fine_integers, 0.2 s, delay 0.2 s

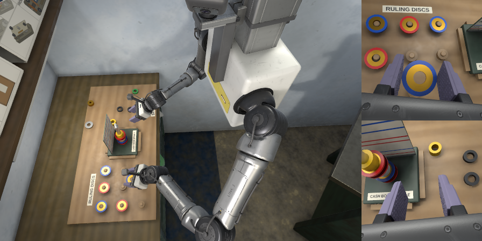R 432 -206 979, 75 -13 -64, -17 -99 0, 50. L 511 119 984, 68 -34 -64, -45 -89 0, 53. Base. Camera 391 515 2068, -15 -49 -86, -95 30 -1
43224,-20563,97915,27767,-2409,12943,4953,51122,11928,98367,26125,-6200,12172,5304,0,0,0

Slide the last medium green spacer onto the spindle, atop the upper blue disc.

40736,-29371,96348,26321,-5781,12246,4955,51605,3131,103045,25876,-6670,12046,4524,0,6,1
